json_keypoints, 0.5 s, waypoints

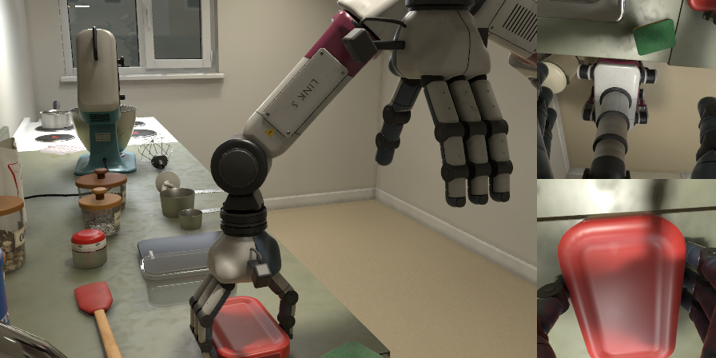R 591 -211 32, 1 7 -100, 100 2 1, 92, tips 0 -57 145, 23 53 147, 0 53 147, -23 53 147. L 459 -33 294, 0 0 -100, 0 -100 0, 126, tips 0 76 145, 23 -74 147, 0 -74 147, -23 -74 147. Camera 773 391 415, -32 -91 -26, -94 33 0
{"right": {"points": [589.7, -218.7, 151.3, 535.0, -211.5, 30.9, 646.7, -209.6, 32.1], "thumb": [0.0, -56.6, 145.2], "index": [23.0, 52.7, 146.7], "middle": [0.0, 52.8, 146.7], "ring": [-23.0, 52.8, 146.7]}, "left": {"points": [459.4, -32.7, 413.6, 459.3, -105.8, 293.6, 459.4, 40.3, 293.6], "thumb": [0.0, 75.8, 144.9], "index": [23.0, -74.1, 146.5], "middle": [0.0, -74.1, 146.5], "ring": [-23.0, -74.1, 146.5]}}

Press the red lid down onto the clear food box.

{"right": {"points": [586.4, -251.6, 220.7, 548.0, -263.7, 97.5, 633.7, -217.5, 105.0], "thumb": [0.0, -32.0, 145.2], "index": [23.0, 39.0, 146.7], "middle": [0.0, 39.1, 146.8], "ring": [-23.0, 39.1, 146.8]}, "left": {"points": [459.4, -32.4, 413.6, 459.4, -105.4, 293.6, 459.4, 40.7, 293.6]}}
